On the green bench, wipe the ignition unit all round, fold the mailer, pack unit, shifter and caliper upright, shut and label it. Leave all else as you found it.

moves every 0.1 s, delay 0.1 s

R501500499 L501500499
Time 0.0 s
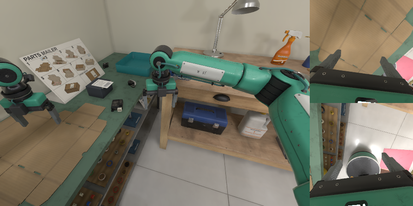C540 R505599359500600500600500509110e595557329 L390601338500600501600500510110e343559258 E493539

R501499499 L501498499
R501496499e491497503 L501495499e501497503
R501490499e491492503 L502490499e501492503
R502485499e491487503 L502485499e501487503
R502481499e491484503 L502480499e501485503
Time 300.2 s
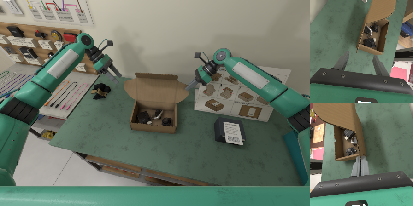C551 R540626373437577489513524596002e624592300 L454616387559576474489476404059e386593315 E500550

L517518498500505498493
L517522492
L516519492501500501483
L510512495
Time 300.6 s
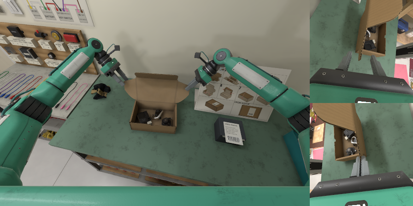C551 R540626374437577490513524596002e625592300 L461624385559576473487476404035e391597315 E500550

hold
hold
L500499499500500500482
hold
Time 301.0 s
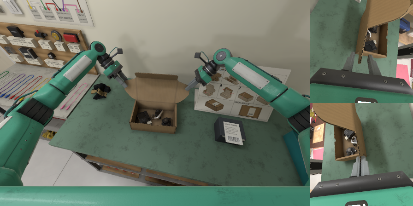C551 R540626374437577489513524596002e625592300 L462626384559576473487476404017e391598315 E500550

hold
hold
L500499498500500500483
hold
hold
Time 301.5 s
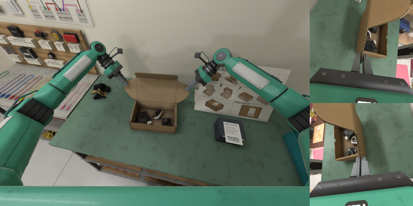C551 R540626373437577489513524596002e625592300 L462626384559576473487476404002e391598315 E500550

hold
hold
hold
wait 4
R498498494500514497500 L501498493499486504500
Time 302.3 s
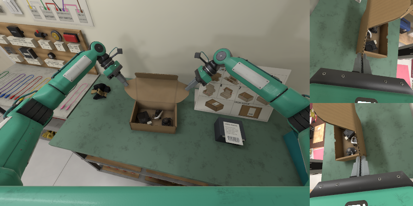C551 R540626373437577490515524596002e625592300 L462626384559577475489476403002e390598315 E500550

R497497488500528493500e521491484 L501496487500472507500e470504479
R494496484500535492500 L502495482501466508500
R492496485500535492500 L504495483500466508500
R491496489499534492500 L506496487499467508500
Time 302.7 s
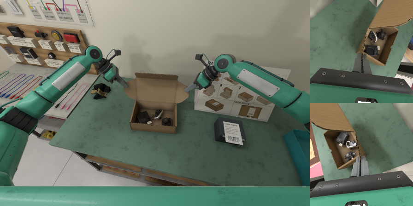C551 R538624368449584520562520576002e633588293 L463624378555584506540480410002e377600306 E500550

R490496490499533492500 L508497488499467508500
R488497490500533492500 L509497487501466508500
R486498489502533492500 L510497485502466508500
R485499489503533492500 L511498486503467507500
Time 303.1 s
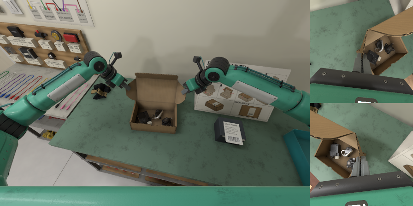C551 R534623364471588538590512542002e630586297 L466623374538588530576489436002e374599303 E500550

R485499491504533493500 L512499488504467506500
R485500493504534494500e463507529 L513499489504467505500
R485501493505532495500 L513500490505468504500
R488505488512524496500 L508504486511477501500
